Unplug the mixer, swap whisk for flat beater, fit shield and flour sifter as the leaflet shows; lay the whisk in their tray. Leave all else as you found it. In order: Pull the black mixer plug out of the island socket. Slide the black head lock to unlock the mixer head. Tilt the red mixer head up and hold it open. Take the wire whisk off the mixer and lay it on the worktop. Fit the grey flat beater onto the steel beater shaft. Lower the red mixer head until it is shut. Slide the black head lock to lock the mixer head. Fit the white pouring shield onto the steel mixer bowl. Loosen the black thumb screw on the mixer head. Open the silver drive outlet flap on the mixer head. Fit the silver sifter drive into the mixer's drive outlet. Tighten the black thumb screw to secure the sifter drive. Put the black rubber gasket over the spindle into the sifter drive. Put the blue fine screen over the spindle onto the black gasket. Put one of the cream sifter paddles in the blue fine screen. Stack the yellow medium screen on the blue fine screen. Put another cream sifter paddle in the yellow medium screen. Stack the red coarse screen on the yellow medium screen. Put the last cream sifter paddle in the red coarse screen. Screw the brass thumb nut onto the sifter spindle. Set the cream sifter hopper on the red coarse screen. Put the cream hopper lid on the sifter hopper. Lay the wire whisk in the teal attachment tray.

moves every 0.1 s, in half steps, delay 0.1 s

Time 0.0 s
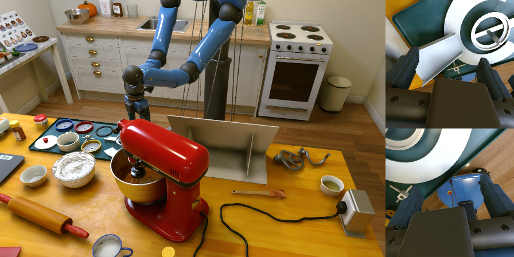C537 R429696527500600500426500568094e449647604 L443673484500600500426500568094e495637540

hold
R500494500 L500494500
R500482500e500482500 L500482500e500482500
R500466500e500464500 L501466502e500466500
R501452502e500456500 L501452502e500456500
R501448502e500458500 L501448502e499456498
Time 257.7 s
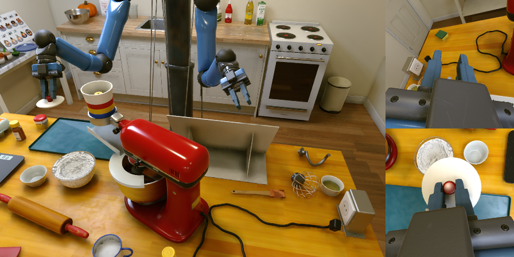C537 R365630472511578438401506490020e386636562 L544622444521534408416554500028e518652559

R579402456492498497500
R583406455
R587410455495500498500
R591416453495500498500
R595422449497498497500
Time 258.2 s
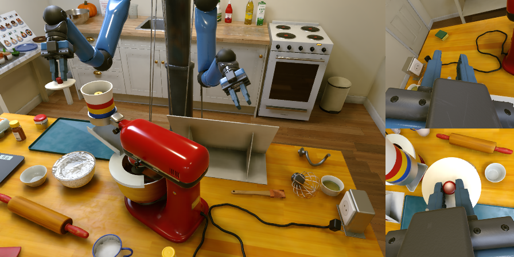C537 R385608461512575435401507490020e391627549 L544622444521534408416554500028e518652559

R599434447
R604446447503500501500
R607468446510502507500
R606490448514502511500
R578510463516504511500
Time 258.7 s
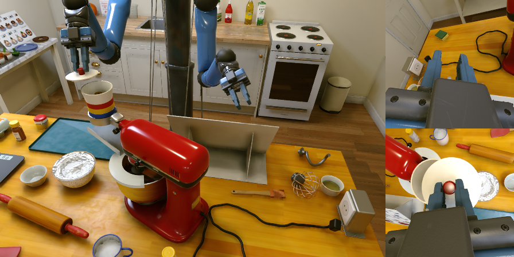C537 R417594445509579439401504490020e411609532 L544622444521534408416554500028e518652559

R542522481516506511500
R515516495510504507500
R501506502
hold
hold
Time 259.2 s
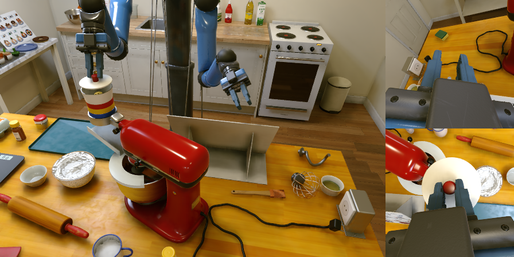C537 R422597443504584445400500493020e417606531 L544622444521534408416554500028e518652559

hold
hold
R504500498
R503500497
hold
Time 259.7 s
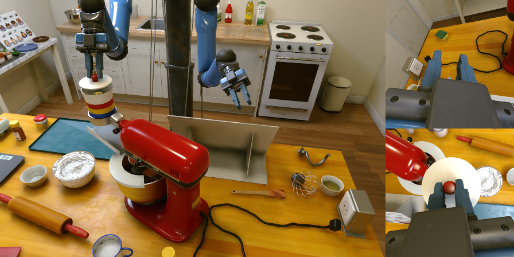C537 R423598443504584445400500493020e417606530 L544622444521534408416554500028e518652559

hold
hold
hold
R501504502
R501510502
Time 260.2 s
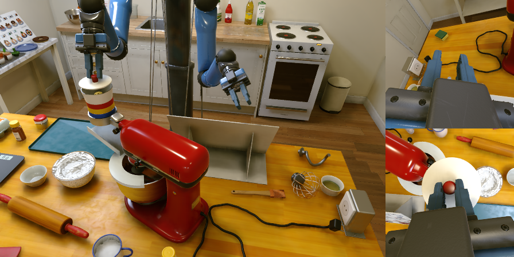C537 R423598443504584445400500493020e417606531 L544622444521534408416554500028e518652559

R499514503
R499514503
R499514503
R501510502
R500508500
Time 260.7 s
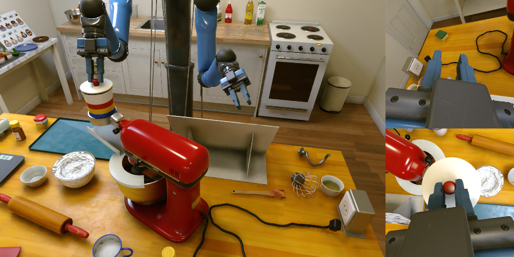C537 R422602443504584445400500493020e417609532 L544622444521534408416554500028e518652559

R500506500
hold
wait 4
R499500503
hold
hold
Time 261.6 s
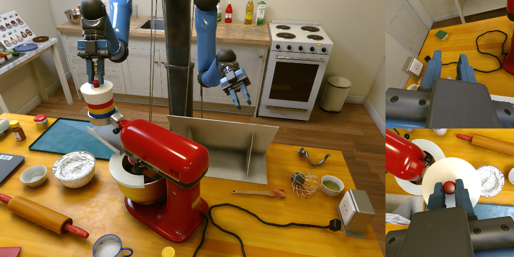C537 R422603443504584445400500493020e416609532 L544622444521534408416554500028e518652559

hold
R498500501500500500520 L500500500500500500533
hold
hold
hold
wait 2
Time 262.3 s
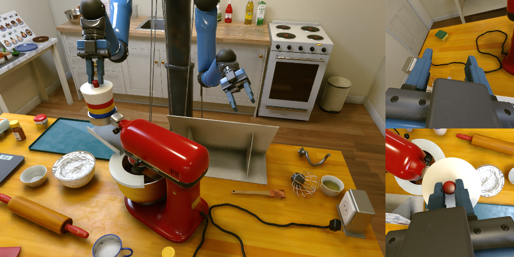C537 R422603443504584445400500493020e416609532 L544622444521534408416554500061e518652559

hold
hold
R501490506 L517506508503498503500
R500472515 L550520519510494507500
R489460533491502500500 L581534530516490511500
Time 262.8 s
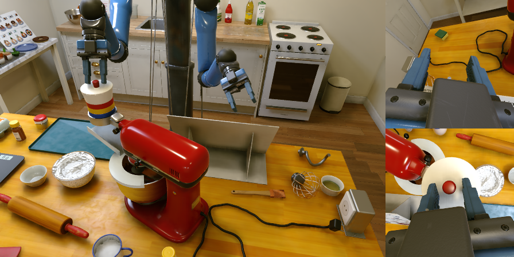C537 R422601444504584445400500493040e416609532 L547623445522536409415552501061e519652559

R468458556479504498500 L599546537522488514500
R443478569478508499500 L607550538524486515500
R417506570480512500500 L607550538524486515500
R399534562487516501500 L606556536523486518500
R394552552492520501500 L602560532523486518500
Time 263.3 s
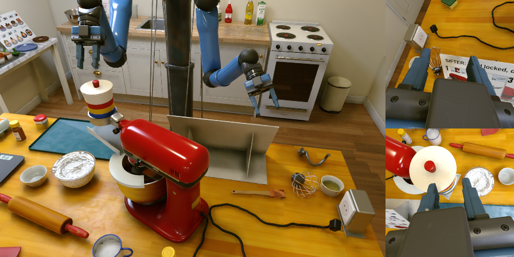C537 R407597460500573432400500501040e408623543 L575636456525557422408539500061e528651555

R393560541494522501500 L597568521523486518500
R394566532496524502500 L594580511524488520500
R397568528498524501500 L582590498524488520500
R398570528496522502500 L565600484524488520500
R397570528496522502500 L548606470522488521500
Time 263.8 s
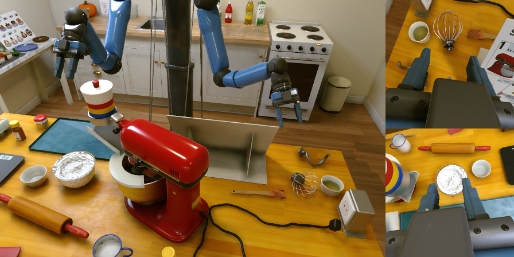C537 R378614469485570430402500521040e398637559 L599658459520577439402521495061e540645548

R395572529496522502500 L531608462520490522500
R398568528496522502500 L519604459520490520500
R407564526496520502500 L510598458516490517500
R418556523496518502500 L506588460513490514500
R436544519497516503500 L503570468511492510500
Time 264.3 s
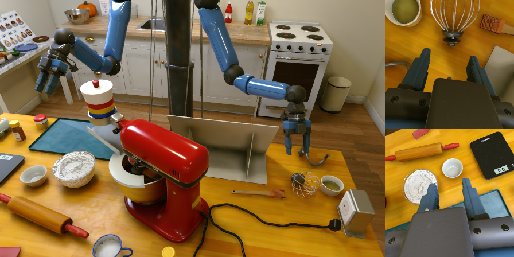C537 R351632476471567432408500540040e394644573 L607687449508589455401503488061e550635534

R457528512497510503500 L501546478507494506500
R479514507498504501500 L500524489503498503500
hold
hold
hold
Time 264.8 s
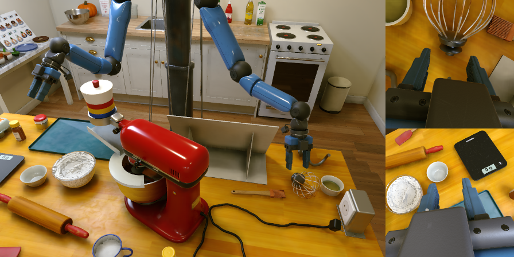C537 R343638478466566433411500545040e393645576 L607696445505591459401499485061e553630529

hold
hold
R501498497
hold
hold
L500502500
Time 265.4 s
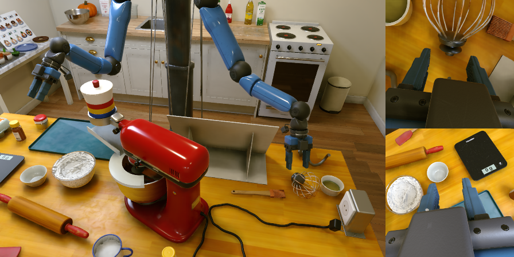C537 R343638478466566433411500545040e393645575 L607696445506591459401500485061e553630529

L500516496492496497500
L500530489483494497500
L499538487484496498500
L502538484488496499500
L503534481493498499500
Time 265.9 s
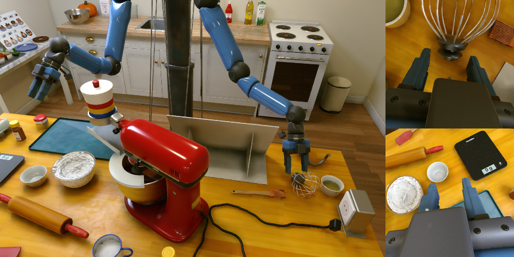C537 R343638478466566433411500545040e393645575 L607701443508587452402500483061e552632531

L503530483
L503520488
L501512493
hold
hold
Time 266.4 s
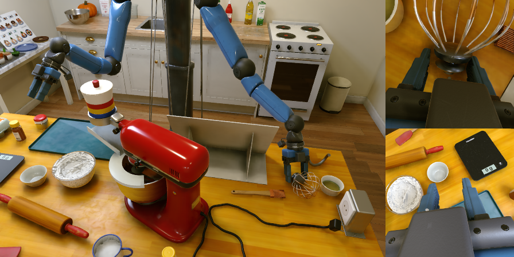C537 R343638478466566433411500545040e393645575 L608709439509586449402500482061e557624524

hold
L500500500
hold
hold
L500498500500500500460
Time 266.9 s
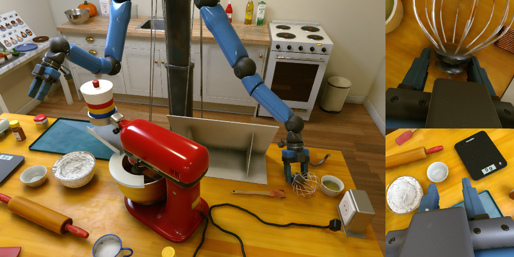C537 R343638478466566433411500545040e393645575 L608709439509586449402500482061e557624524

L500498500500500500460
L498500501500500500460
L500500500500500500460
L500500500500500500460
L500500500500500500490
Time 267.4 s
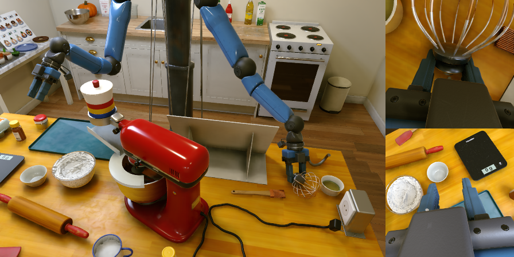C537 R343638478466566433411500545040e393645575 L608709439509586449402500482044e557624524

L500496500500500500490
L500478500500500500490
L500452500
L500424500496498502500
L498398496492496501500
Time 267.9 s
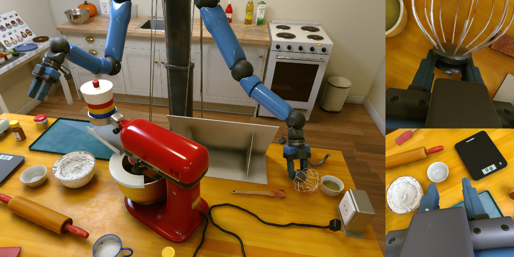C537 R344638478466566433411500545040e393645575 L608699438509585449402499481044e553630529

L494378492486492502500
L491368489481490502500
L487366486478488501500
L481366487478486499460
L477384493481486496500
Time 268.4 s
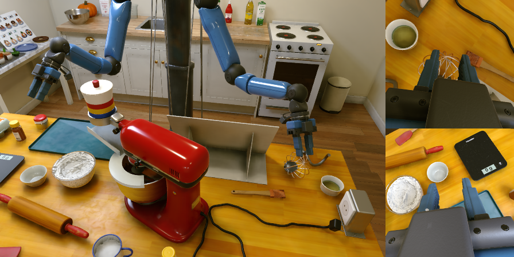C537 R343638478466566433411500545040e393645575 L605664436516575436404495471020e547636534

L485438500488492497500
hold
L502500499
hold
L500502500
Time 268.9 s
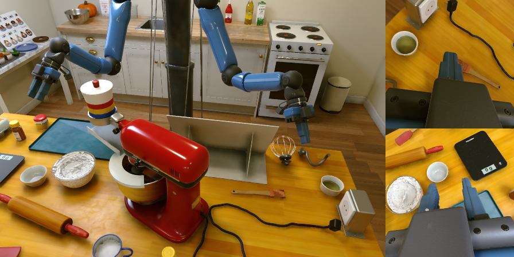C537 R343638478466566433411500545040e393645575 L603656436519572433405495468000e545638535

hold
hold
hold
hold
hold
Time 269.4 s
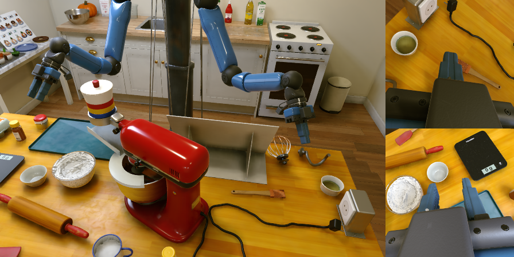C537 R343638478466566433411500545040e393645575 L603656436519572433405495468000e545638535

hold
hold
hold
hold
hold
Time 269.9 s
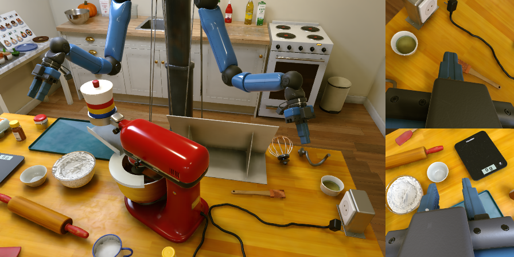C537 R343638478466566433411500545040e393645575 L603656436519572433405495468000e545638535

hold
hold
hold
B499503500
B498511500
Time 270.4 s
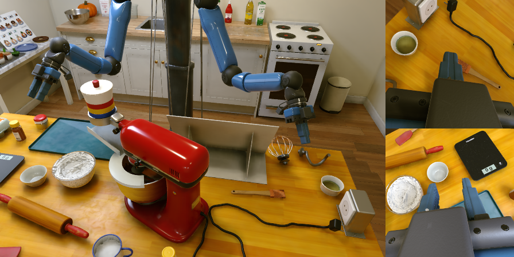C537 R344638478466566433411500545040e394645575 L603656436519572433405495468000e546638535

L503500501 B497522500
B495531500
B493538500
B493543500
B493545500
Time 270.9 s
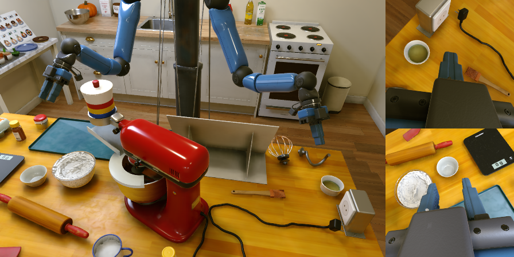C537 R361638475466566433411500545040e411645572 L621656433519572433405495468000e563638533

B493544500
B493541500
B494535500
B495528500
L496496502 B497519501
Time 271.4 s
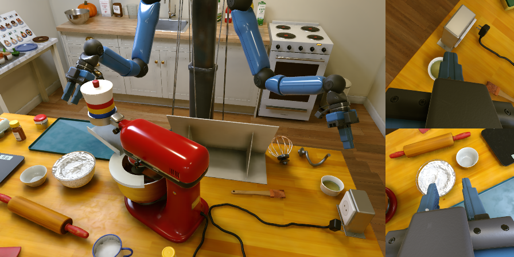C537 R383637472466566433411500545040e432645569 L642656429519572433405495468000e584638529

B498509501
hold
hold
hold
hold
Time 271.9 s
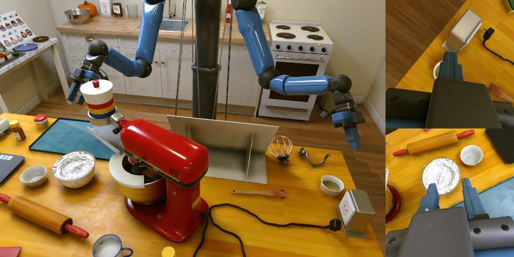C537 R384638471466566433411500545040e434645569 L643655430519572433405495468000e586638529

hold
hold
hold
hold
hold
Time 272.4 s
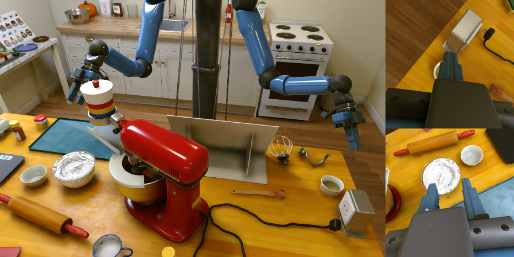C537 R385638471466566433411500545040e434645569 L645656429519572433405495468000e586638529

L472522517519504503540
L448550532538508507540
L433568541551510510540
L423574549558510512540
L419576554562510512540
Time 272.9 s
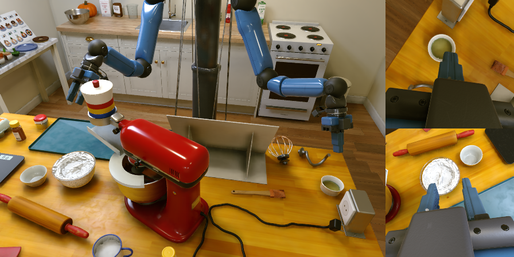C537 R385638471466566433411500545040e434645569 L630669438509591461404498474014e583637526

L418572556561510510540
L415570560562512512532
L418568561562512512500
L424564560563510509500
L432560559561510508500
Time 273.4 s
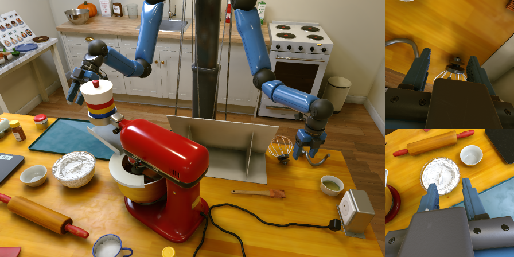C537 R384638471466566433411500545040e434645569 L610687452499599511402500483060e579634519

L453544547547510508500
L475526533530506504500
L490512517514502502500
hold
hold
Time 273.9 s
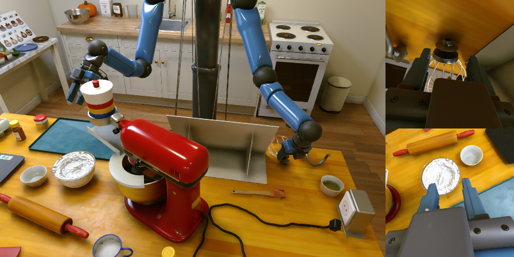C537 R385638471466566433411500545040e434645569 L601696461495591542401500488060e577628510

hold
L503514503500498500500
L506532508500494500500
L506538513
L504538514498496501500
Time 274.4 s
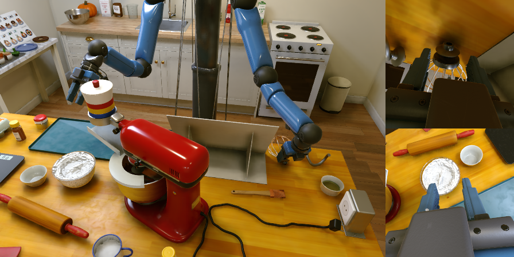C537 R385638471466566433411500545040e434645569 L602701463494591542401500486060e578628510

L502534514
L499528513
L498520510
L498514505
hold
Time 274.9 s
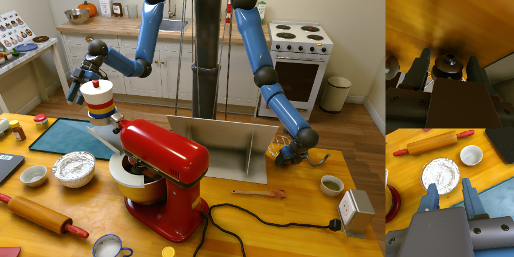C537 R385638471466566433411500545040e434645569 L602708465493591541401500485060e578629511

hold
hold
hold
L499500503500500500460
L499500503500500500460
L500500500500500500460
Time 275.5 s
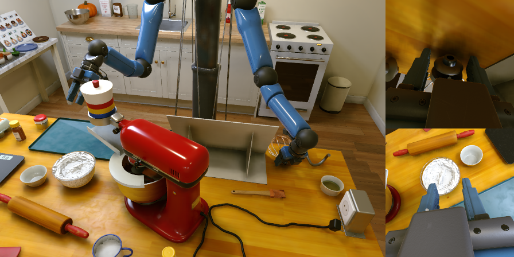C537 R385638471466566433411500545040e434645569 L602709466493591541401500485060e578629512

hold
L500498500500500500460
L500498500500500500490
L500498500500500500490
L500498500500500500490
hold
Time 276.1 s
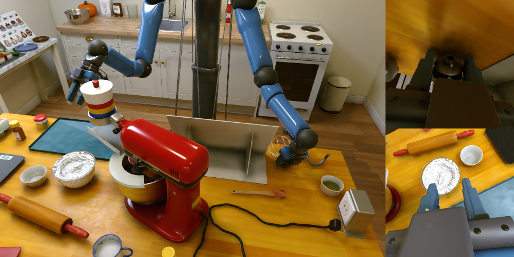C537 R385638471466566433411500545040e434645569 L602709465493591541401500485047e578629512

hold
hold
hold
hold
L501498502500500500510
L501498502500500500507
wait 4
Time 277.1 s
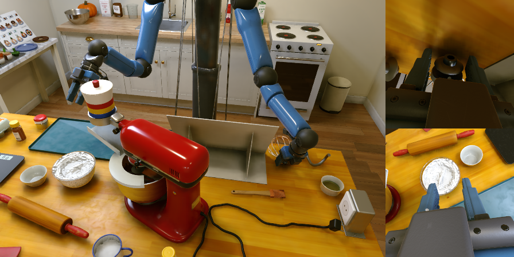C537 R385638471466566433411500545040e434645569 L602708466493591541401500485054e578629512

L500502500
L499502498
hold
L499500498
hold
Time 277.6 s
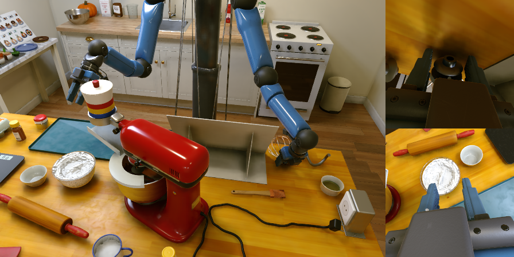C537 R385638471466566433411500545040e434645569 L602709465493591541401500485054e578628511

hold
hold
L502500499500500500460
L500500500500500500460
L500498500500500500460
hold
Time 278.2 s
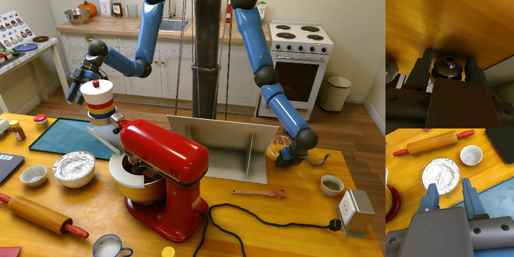C537 R385638471466566433411500545040e434645569 L602709465493591541401500485050e578628511

L500500500499500498460
L501500502500500500490
L501500502500500500490
L500500500500500500490
hold
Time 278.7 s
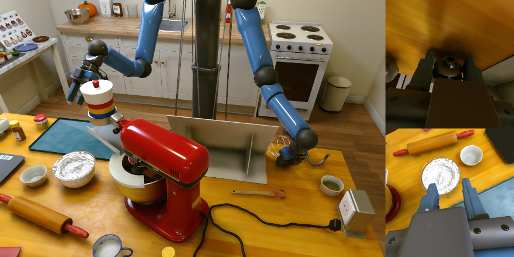C537 R385638471466566433411500545040e434645569 L602709465494591541401500485047e578628511

hold
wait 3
L504482500
L506462499499500498500
L508446499491496495500
L509438500483492492500
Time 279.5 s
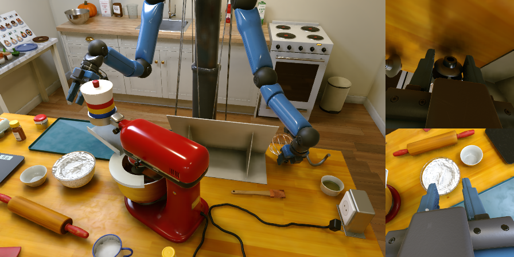C537 R385638471466566433411500545040e434645569 L603704465495592540401501484047e577632515

L505448515476488491500
L497466528471486489500
L493476534468484486500
L485472544466478487500
L469468558467472489500
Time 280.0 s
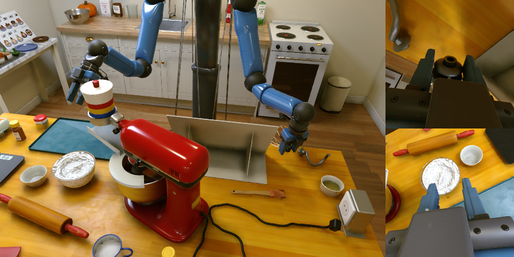C537 R385638471466566433411500545040e434645569 L602692470502599514405506471047e569647538

L453468567468470492500
L433470567473470499500
L415474560480468504500
L402482550486470508500
L393492541491472515500
